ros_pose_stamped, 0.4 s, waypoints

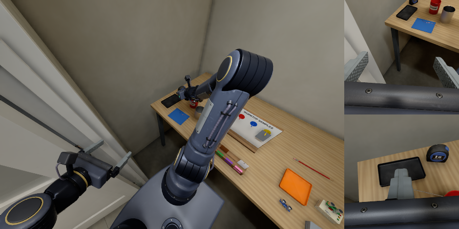R 410 -534 174, 79 -25 -56, -28 -96 4, 0. L 292 -29 280, 39 -78 -50, -92 -39 -10, 110. Camera 23 -56 688, 43 -46 -78, -72 -69 0
right_pose: {position: {x: 0.4098, y: -0.5336, z: 0.1742}, orientation: {x: 0.877, y: -0.115, z: 0.459, w: 0.085}}
right_gripper: {position: 0.0000}
left_pose: {position: {x: 0.2921, y: -0.0291, z: 0.2798}, orientation: {x: 0.708, y: -0.498, z: 0.441, w: 0.238}}
left_gripper: {position: 0.1100}

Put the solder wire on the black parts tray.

right_pose: {position: {x: 0.4885, y: -0.5147, z: 0.0947}, orientation: {x: 0.895, y: 0.089, z: 0.409, w: 0.156}}
left_pose: {position: {x: 0.2923, y: -0.0293, z: 0.2797}, orientation: {x: 0.707, y: -0.498, z: 0.441, w: 0.238}}
